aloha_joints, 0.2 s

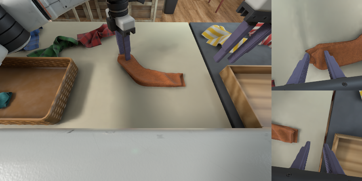R joints 124 63 -106 110 -68 96 -133, 403 -290 896, 0 7 -100, -1 -100 -7, 39. L joints 90 12 -82 66 91 -97 -3, 534 51 795, -6 -3 -100, -84 -54 7, 44. Torso joints 193. Base. Head 0 60. Camera 137 0 1145, 50 0 -87, 0 -100 0
[1.566, 0.215, -1.437, 1.155, 1.582, -1.698, -0.048, 0.35, 2.170, 1.096, -1.853, 1.912, -1.183, 1.672, -2.324, 0.30, 0.193, 0.000, 0.000, 0.000, 0.000, 1.046]

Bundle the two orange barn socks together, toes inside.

[1.560, 0.215, -1.439, 1.155, 1.578, -1.693, -0.050, 0.35, 2.169, 1.094, -1.854, 1.910, -1.183, 1.671, -2.325, 0.30, 0.193, 0.000, 0.000, 0.000, -0.001, 1.045]
